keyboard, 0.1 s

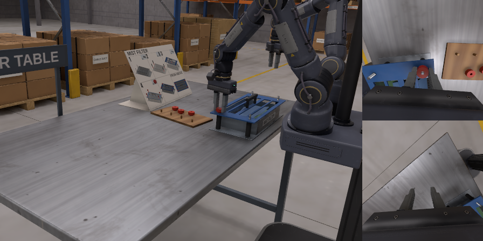R 512 298 1829, 0 100 0, 39 0 -92, 39. L 177 399 1316, 1 100 1, -72 0 69, 27. Base. Camera 491, 2 33 94, 100 -5 0

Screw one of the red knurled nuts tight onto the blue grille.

L> z15
